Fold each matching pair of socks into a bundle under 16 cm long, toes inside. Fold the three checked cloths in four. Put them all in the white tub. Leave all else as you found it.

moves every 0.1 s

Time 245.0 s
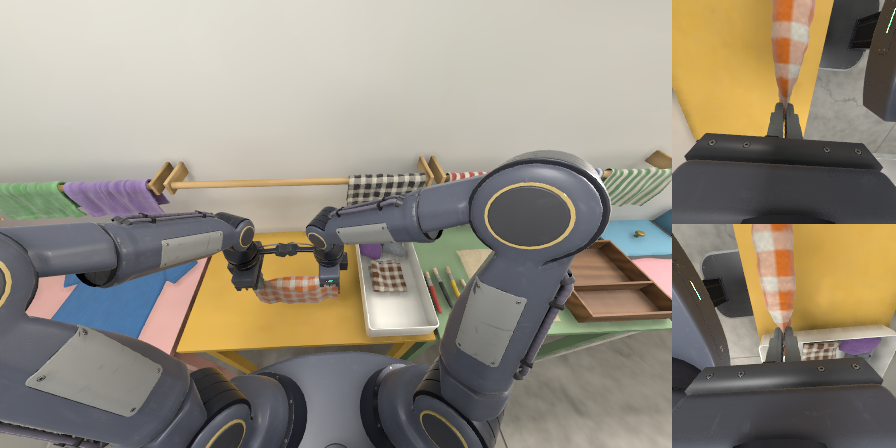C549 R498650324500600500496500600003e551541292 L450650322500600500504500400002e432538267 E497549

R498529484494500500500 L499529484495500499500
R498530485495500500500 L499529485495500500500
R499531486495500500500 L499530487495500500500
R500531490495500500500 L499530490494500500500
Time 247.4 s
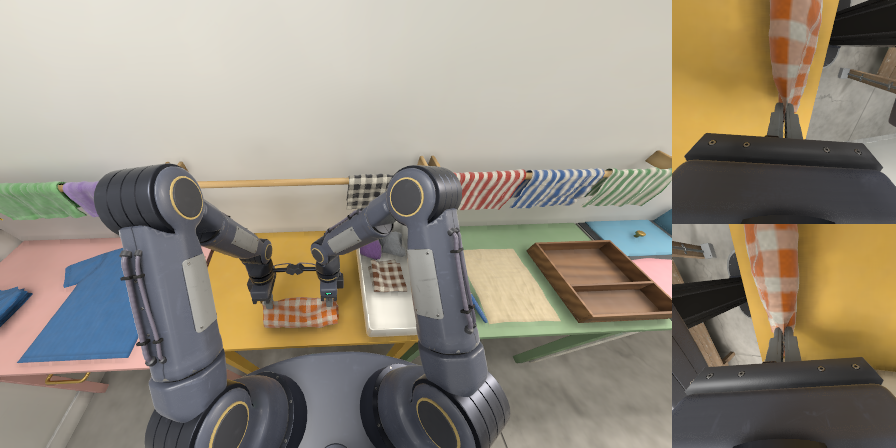C549 R497685325501596473496527596003e538564321 L449685322501596472504472404002e441556307 E497549

R500506513496500500500 L500506512496500500500e502513514
R500507512495500500500 L500507511495500499500e501515515
R500508511494500500500 L500508511494500499500e501517516
R500508510494500500500 L500508511494500500500e501518516
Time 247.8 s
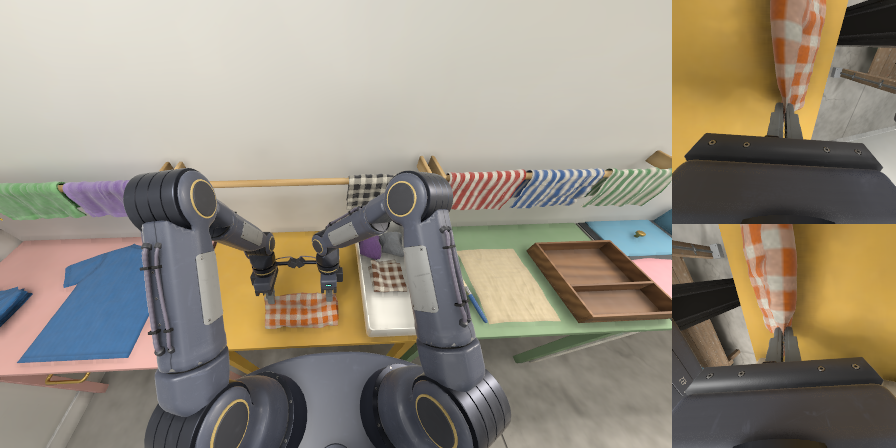C549 R497688330502594465496535594003e539571326 L449688327502594465504465406002e442562313 E497549

R500508510494500500500 L500508510494500500500
R499508510494500500500 L500508510494500500500
R500509509494500500500 L500509509494500500500
R500510509494500500500 L500509509494500500500
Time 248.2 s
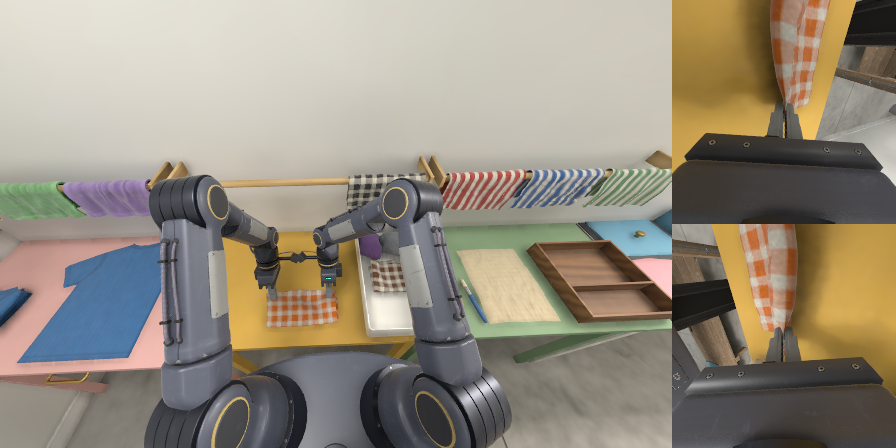C549 R497692334502590457496543590003e539579331 L449692332502590457504456410002e442569319 E497549

R500510509494500500500 L500509509494500500500
R500509509495500500500 L500509510495500500500
R500509509495500500500 L500509510496500500500
R500510509495500500500 L500510509496500499500
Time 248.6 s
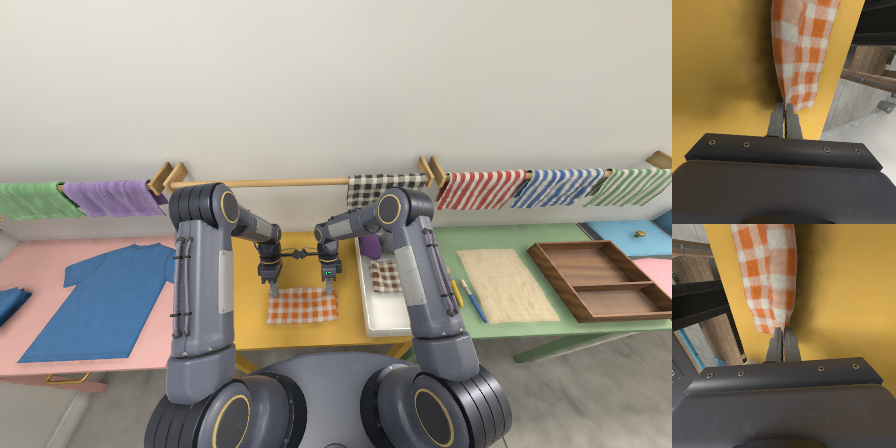C549 R496696339502586450496550586003e538587334 L449696336502587450504450414002e443577325 E497549

R500510509495500499500 L500510509495500499500
R500509508496500500500 L500509508496500500500
R500508507497500500500 L500508506497500500500
R501505504498500500500 L500505504498500500500
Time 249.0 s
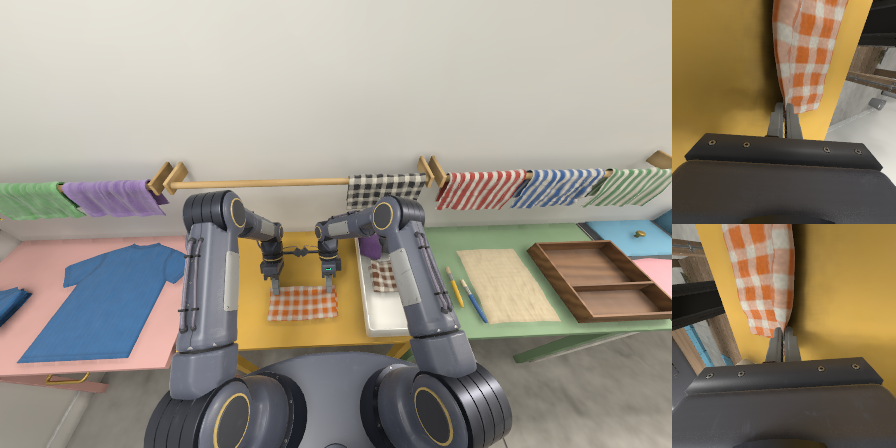C549 R496700342502583445496555583003e537596337 L448700340503583445504445417002e443585328 E497549

R500503502499500500500 L500503502498500500500
R500501500
L500500500
hold
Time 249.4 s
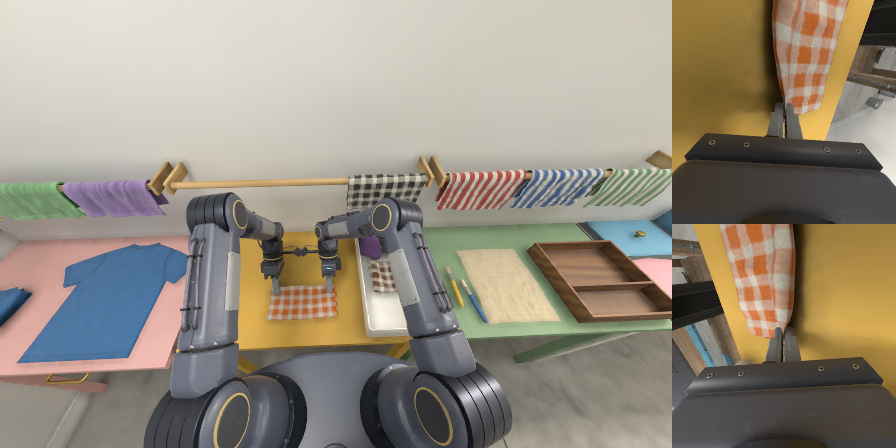C549 R496701343502583444496556583003e537597337 L448701340503583444504444417002e443587329 E497549

hold
R501499499500500500513 L501499499500500500513
hold
hold
hold
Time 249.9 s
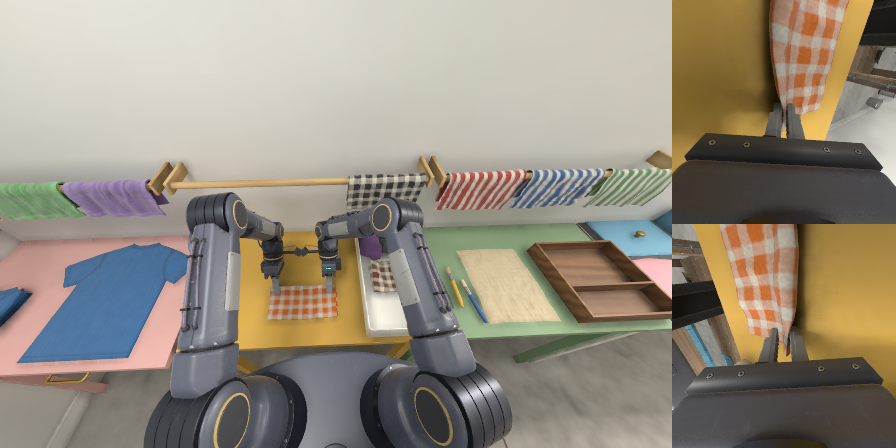C549 R496701343502583444496556583016e537597337 L448701340503583444503444417013e443587329 E497549

hold
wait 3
R500500504502500500500 L500500503502500501500
R499499509504500500500 L500500508505500501500
R499498514507500500500 L499498514508500501500
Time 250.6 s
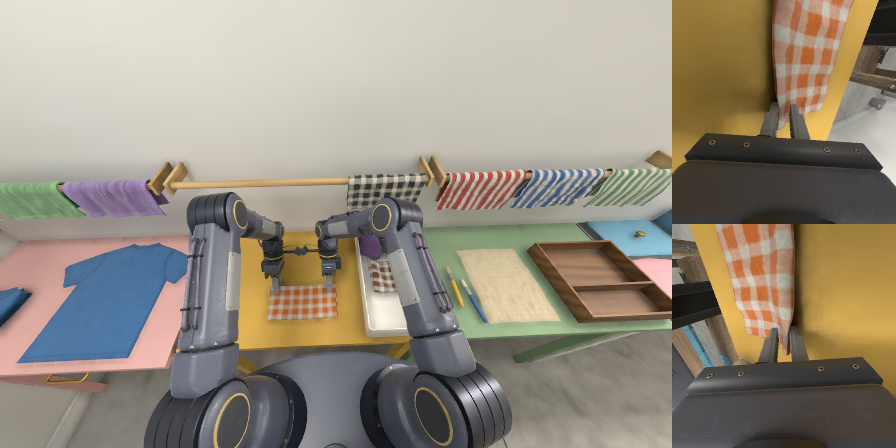C549 R496701344502584446496554584016e536597337 L448701342502584446504446416015e443586329 E497549

R499496517511500500504 L499495517511500501504
R499489513514500500500 L498489513514500501500
R498481507515500501508 L496482507515500500508
R496475502515500501500 L492475502515500500500
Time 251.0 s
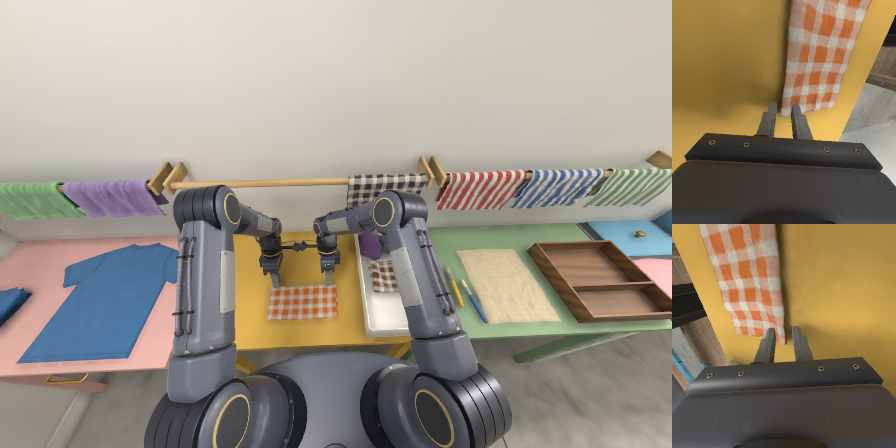C549 R495697350502593462496538593024e536588334 L447697348501593463504463407024e442578325 E497549

R494473501515501500505 L490472501515500501503
R493478500511506499500 L489474501511500501500
R493485499506511499504 L490478500507500500500
R494491498504514499500 L490482499504500500500
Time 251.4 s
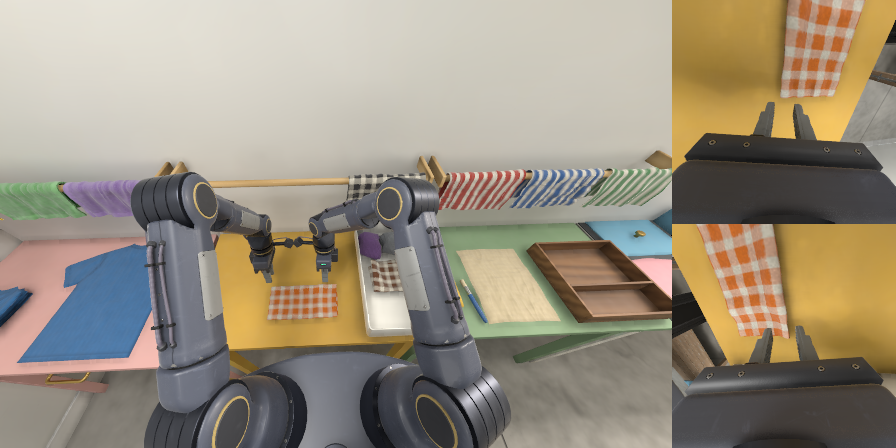C549 R492688351500597477504522597033e535575328 L443686349501598478505478402027e439565316 E497549

R493491496504515499504 L490484498504500500504e497486488
R493492494503515499500 L490484498504500500500
R492492493503515499505 L490484498504500501500
R493493493504515499500 L489486498504500501500
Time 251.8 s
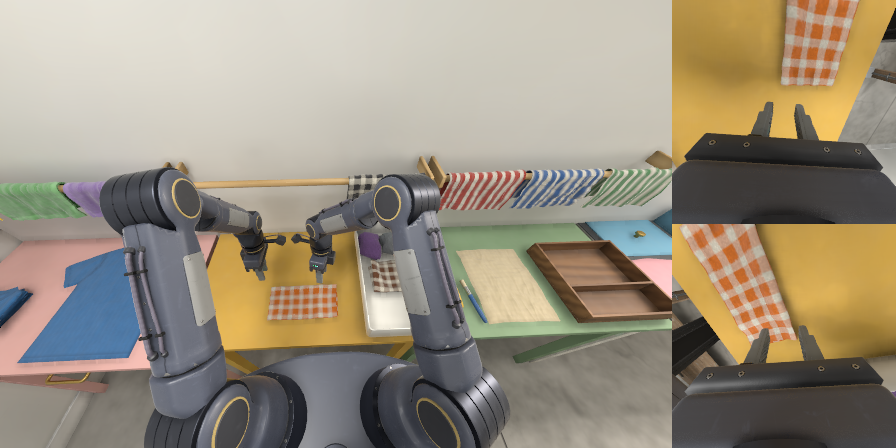C549 R489685349497598483526517595042e533570324 L438680348500599484505484401031e437559310 E497549

R492493493504515499504 L489487498504500500505
R492494493503515498500 L489487497504500500500
R492495492503515498505 L489487497504500500500
R493496492504515499500 L490487498504500500500
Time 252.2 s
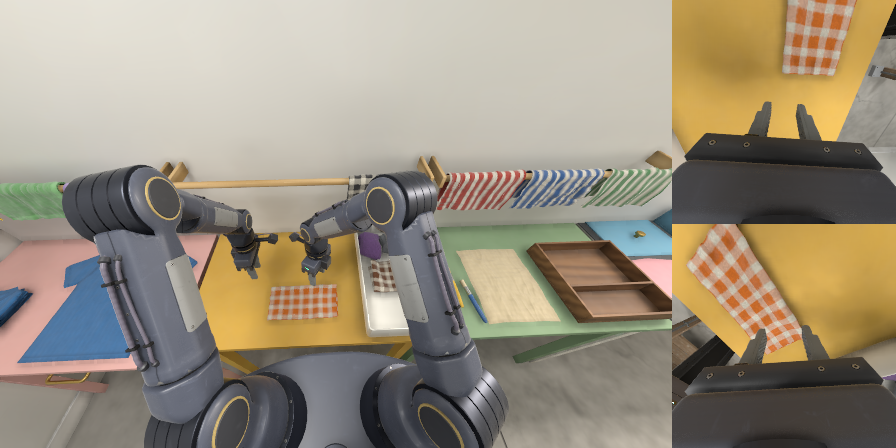C549 R486683346497599489547512588051e528566319 L433675347500600490505490401036e434555304 E497549

R493497493504515499504 L490488498504500501504
R493498494504515499500 L490488498504500501500
R493498493503515499500 L491488497504500500500
R494499493502515499500 L491488497503500500500
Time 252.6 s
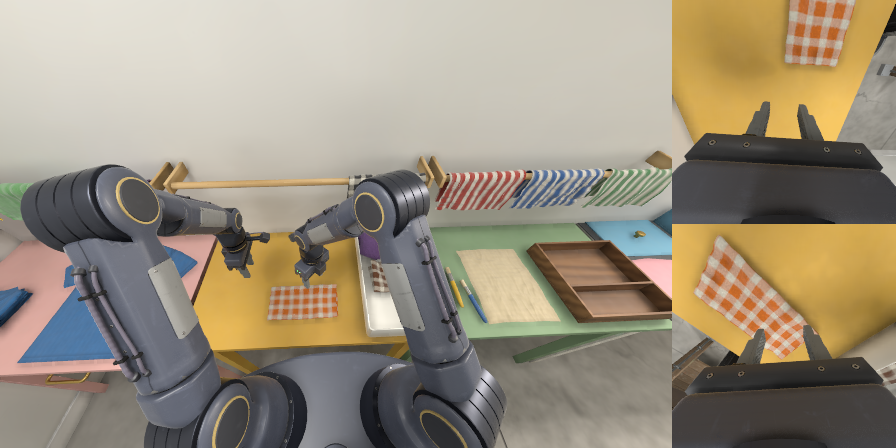C549 R483682344496600495565506576055e523563314 L429670347500600496505496400040e432551299 E497549

R494499494502515499505 L491488498503500500504
R494500494501515499500 L491488498
R494499493500515499500 L492488497502500500500
R494499493500515499500 L492488497503500501500
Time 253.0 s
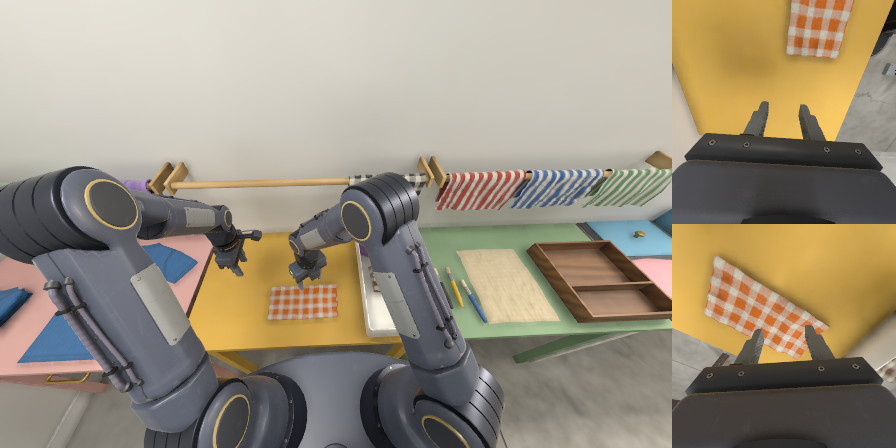C549 R480682341497600497580504560060e518562310 L425665346500600499505499400044e429549294 E497549

R494500493501515499504 L493488496503500501504
R494500494501515499500 L493488497502500500500
R494500494500516499500 L492488497502500500500
R495500494500515499500 L493490497502500500500
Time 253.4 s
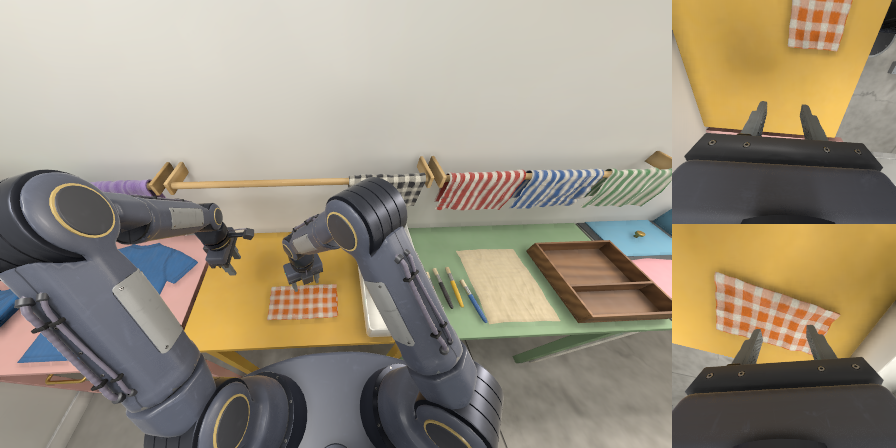C549 R477682339498600498590502543064e513562306 L422661345500600503505503400048e428546288 E497549

R495500494501515499504 L493490497503500500504
R495501494501515499500 L493490497
R494501493501515499500 L493489497502500501500
R495501494500514500500 L494491497502500501500
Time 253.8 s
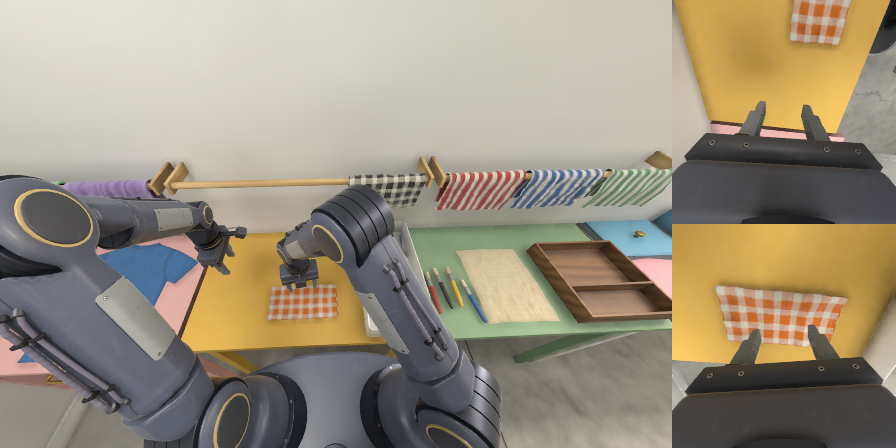C549 R474683337500600499598500519068e508562302 L418657344499600506505506400052e426544284 E497549

R496500495500512500500 L495492497502500500500
R498500497501508500500 L497494498502500500500
R499500498501505500503 L499496499501500500503
hold
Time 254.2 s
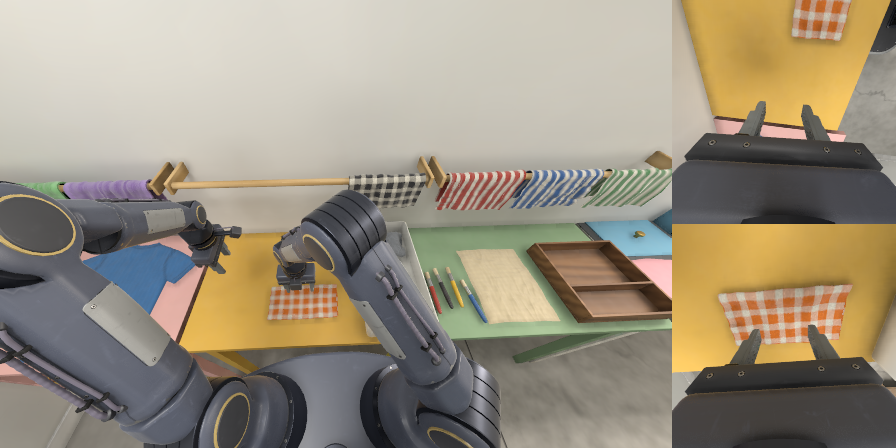C549 R473683336500600500600500505068e505562300 L416654344499600509505509401052e426543281 E497549

R501500499
L501499499
hold
hold
hold
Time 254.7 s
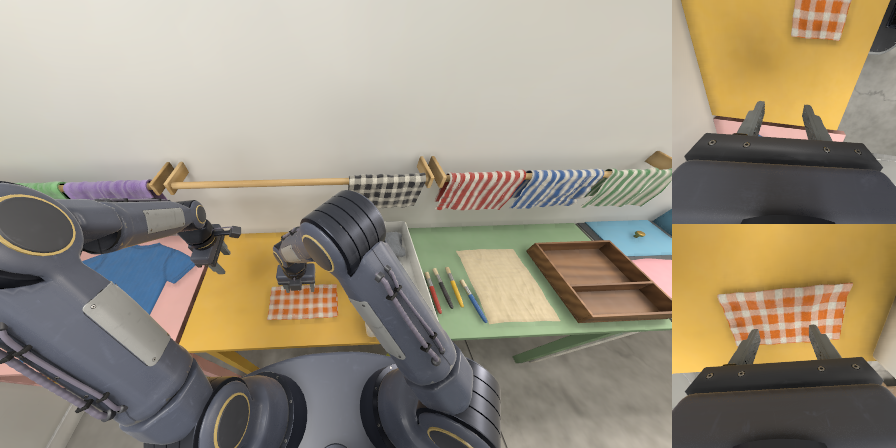C549 R473683336500600500600500505071e505562300 L416654344499600509505509400055e425544281 E497549

R501503498
R501507498
R501514497
R501519497500500500500
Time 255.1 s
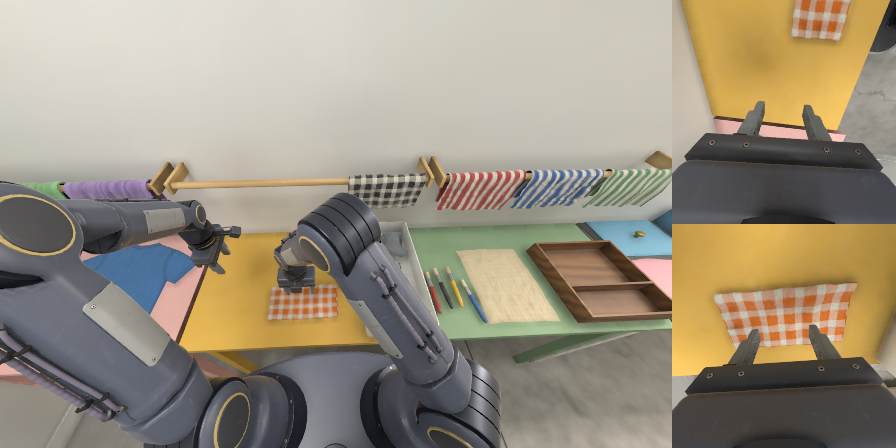C549 R473688335500600500600500505071e504564301 L416654344499600509505509400055e425544281 E497549

R502523497
R502525497
R502524497
R501520497
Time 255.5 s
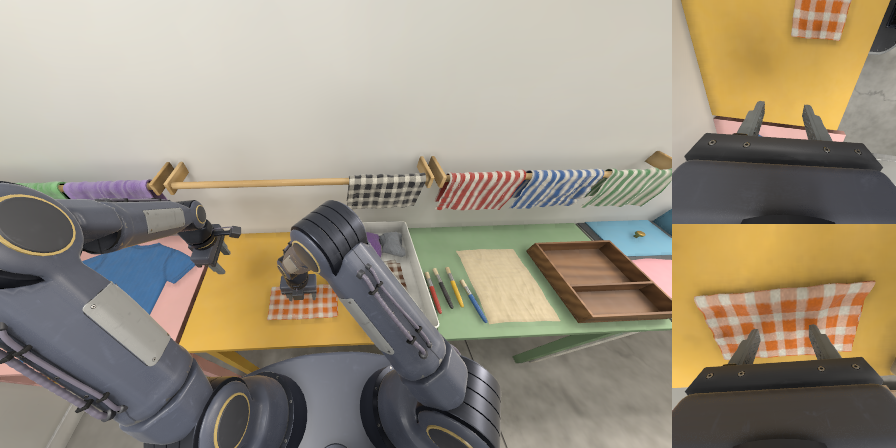C549 R473697334500600500600500505071e500571304 L416654344499600509505509400055e425544281 E497549

R500514498500500500500
R501508498
R501503498
R501501499
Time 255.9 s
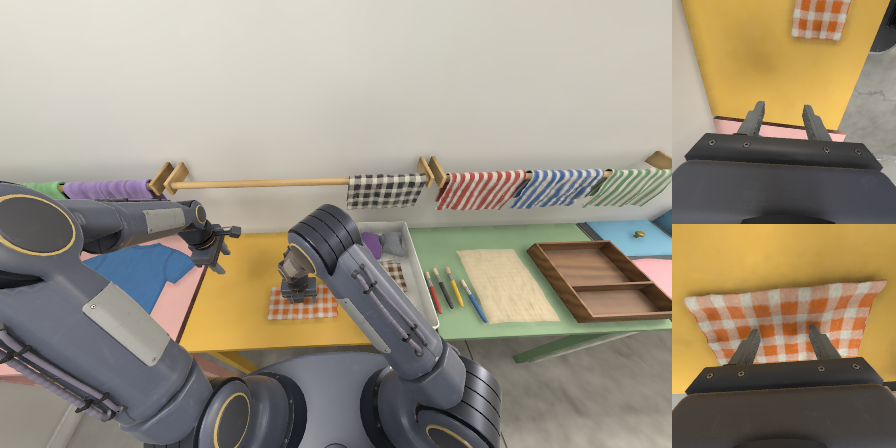C549 R473701333500600500600500505071e499574305 L416654344499600509505509400055e425543281 E497549

hold
hold
R501499499
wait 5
R501501499
R501503499
R501504499
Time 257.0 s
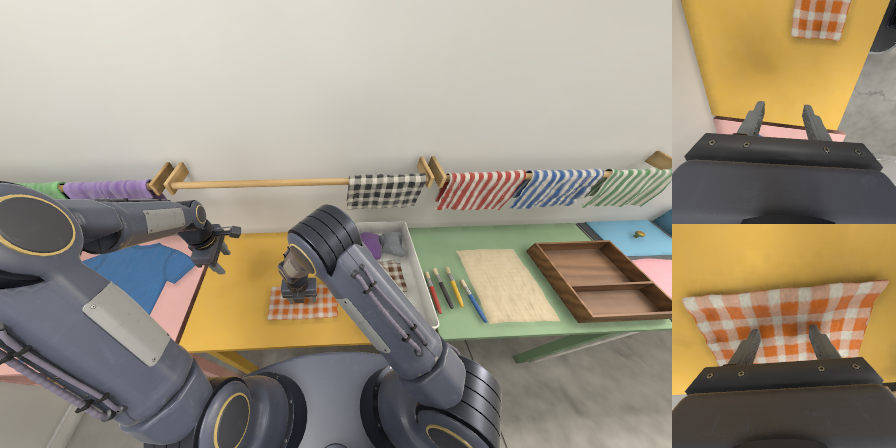C549 R473702333500600500600500505071e498575305 L416654344499600509505509400055e425544281 E497549

R501503500
R501503499
R501503499
R501503499
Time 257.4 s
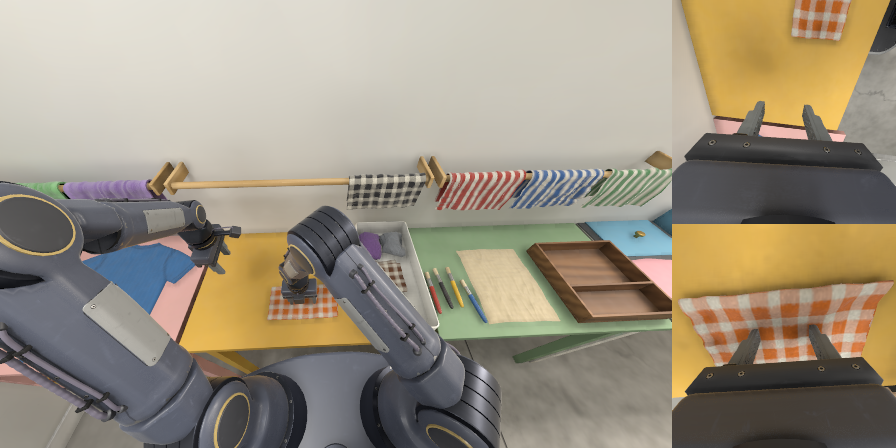C549 R473704333500600500600500505071e498576306 L416654344499600509505509400055e425544281 E497549

R501503499
R501504499
hold
hold
R501503499500500500497
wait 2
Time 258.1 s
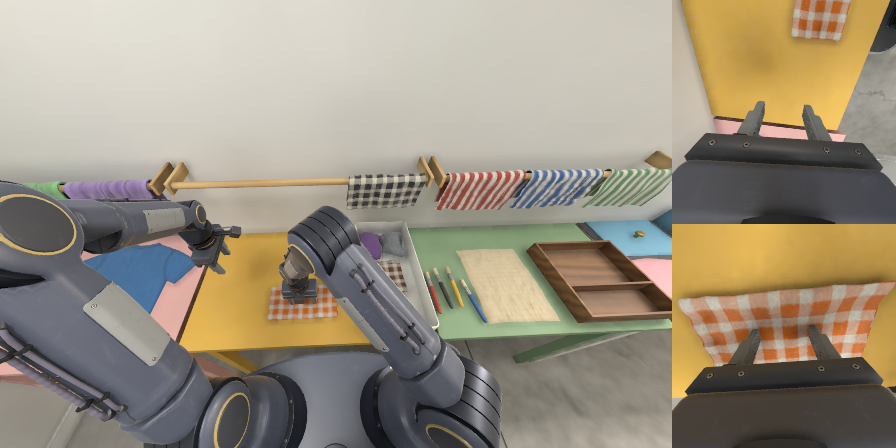C549 R473704334500600500600500505071e498576306 L416654344499600509505509400055e425544281 E497549

hold
R502502499500500500497
hold
R502503499500500500497
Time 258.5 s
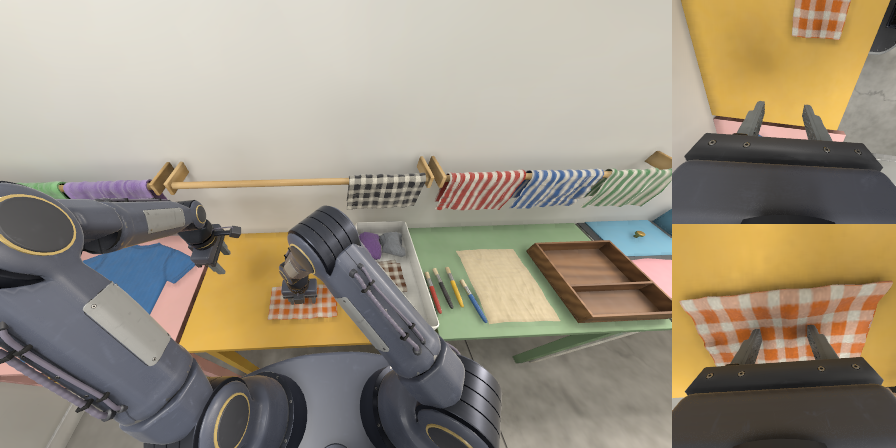C549 R473704334500600500600500505066e498576306 L416654344499600509505509400055e425544281 E497549

hold
R501503499500500500497
hold
R502503499500500500497
